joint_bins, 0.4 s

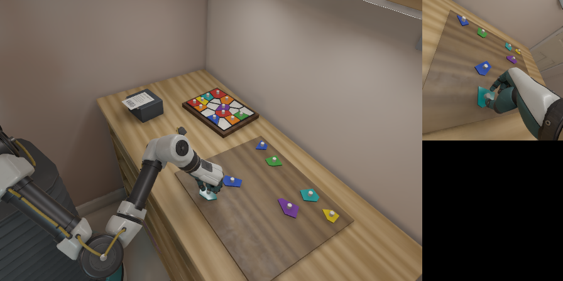R joints 15 50 115 21 -95 59, 466 -480 42, 0 0 -100, 68 -74 0, 10, tips 15 29 125, 15 64 125, 6 44 74, -10 40 66, -21 39 59. Torso joints 233. Base. Camera 12 -815 772, 59 44 -68, 63 -78 4

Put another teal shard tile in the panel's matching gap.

125 125 126 124 132 127 0 128 132 128 129 124 128 128 128 128 128 128 128 128 128 128 128 128 128 128
